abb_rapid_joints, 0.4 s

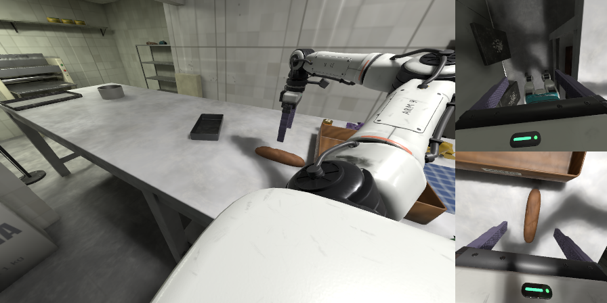R joints 52 124 -57 82 -70 92 -32, 166 -695 148, 0 0 -100, 5 100 0, 128. L joints 145 4 -116 56 145 -106 47, 438 47 372, 0 0 -100, 0 -100 0, 128. Torso joints 398. Base. Head -62 35. Camera 111 -78 444, 38 -72 -57, -88 -47 0
T_ROB_R: MoveAbsJ [52.0,123.7,-57.3,82.5,-70.3,92.3,-32.2], vmax, fine, tool0;
T_ROB_R: g_MoveTo 128.0;
T_ROB_L: MoveAbsJ [144.7,4.3,-116.4,56.4,145.4,-106.3,47.2], vmax, fine, tool0;
T_ROB_L: g_MoveTo 128.0;
Set_torso [397.7];
Set_base [0.0,0.0,0.0];
Set_head [-62.0,34.9];

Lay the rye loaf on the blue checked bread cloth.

T_ROB_R: MoveAbsJ [53.3,123.4,-62.5,84.6,-70.7,87.8,-31.8], vmax, fine, tool0;
T_ROB_R: g_MoveTo 103.0;
Set_base [-0.1,0.0,0.0];
Set_head [-61.9,34.9];
